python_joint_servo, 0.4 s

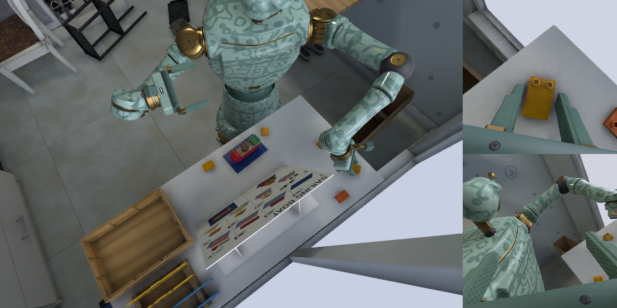R joints 75 52 -8 109 -62 101 -49, 428 -209 355, -26 96 -11, 94 22 -27, 110. L joints 125 35 -118 96 -146 109 91, 642 303 21, 25 53 -81, 90 -44 -1, 41. Torso joints 115. Base. Camera 898 -127 942, -38 -2 -93, 11 99 -7
right.servo_j([1.308, 0.908, -0.138, 1.904, -1.076, 1.756, -0.847])
right.gripper.move(0.110)
left.servo_j([2.175, 0.616, -2.061, 1.677, -2.553, 1.904, 1.584])
left.gripper.move(0.041)
torso.move(0.115)
base.move(0.000, 0.000, 0.000)

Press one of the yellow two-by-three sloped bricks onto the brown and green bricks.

left.servo_j([2.190, 0.617, -2.060, 1.678, -2.546, 1.913, 1.572])
left.gripper.move(0.001)
